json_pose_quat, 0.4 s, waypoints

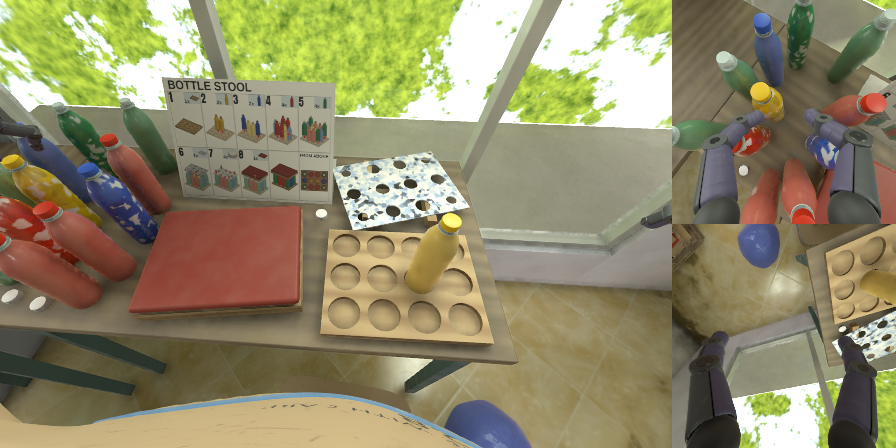R 331 -402 1128, 14 -5 -99, 29 96 0, 126, tips 0 -74 146, 0 74 147. L 407 657 1061, 44 39 -80, 66 -75 -1, 47, tips 0 32 146, 0 -31 147. Base. Head 9 53. Camera 91 13 1389, 60 9 -80, 16 -99 0
{"right": {"position": [0.331, -0.402, 1.128], "rotation": [0.075, 0.148, 0.986, -0.013], "gripper": 0.126, "thumb": [0.000, -0.074, 0.146], "index": [0.000, 0.074, 0.147]}, "left": {"position": [0.407, 0.657, 1.061], "rotation": [0.112, -0.890, -0.332, -0.292], "gripper": 0.047, "thumb": [0.000, 0.032, 0.146], "index": [0.000, -0.031, 0.147]}, "base": [0.000, 0.000, 0.000], "head": [0.158, 0.921]}

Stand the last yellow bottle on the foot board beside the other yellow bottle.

{"left": {"position": [0.410, 0.707, 1.063], "rotation": [0.138, -0.861, -0.379, -0.310], "index": [0.000, -0.032, 0.147]}}
